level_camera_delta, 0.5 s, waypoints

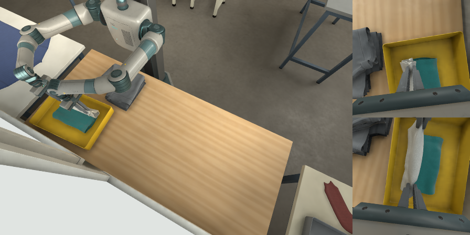R -764 1076 582, 18 98 -6, -41 2 -91, 11. L -569 1075 492, 18 98 -6, -41 2 -91, 10. Base. Camera 1986, 1 92 38, 100 -1 0

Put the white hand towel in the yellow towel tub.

R476539453500500500495 L476538454500500500496 B500500500
